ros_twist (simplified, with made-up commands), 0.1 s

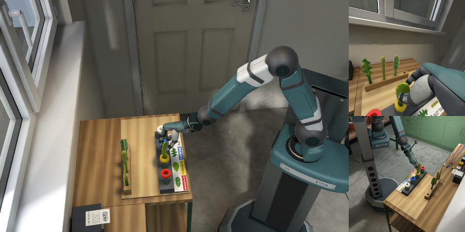R 284 -496 177, 50 -12 -86, -24 -97 0, 7, tips 15 31 124, 16 63 126, 7 43 73. Base. Camera 1089 18 1358, -60 -35 -72, -50 87 0

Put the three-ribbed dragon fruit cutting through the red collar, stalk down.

twist: {linear: {x: 0.000, y: 0.000, z: 0.034}, angular: {x: 0.00, y: 0.00, z: 0.00}}
gripper: {position: 0.007}
thumb: {thumb_x: 0.000, thumb_y: 0.000, thumb_z: 0.000}
index: {index_x: 0.000, index_y: 0.000, index_z: 0.000}
middle: {middle_x: 0.000, middle_y: 0.000, middle_z: 0.000}
cmd_vel: {linear: {x: 0.000, y: 0.000}, angular: {z: 0.00}}
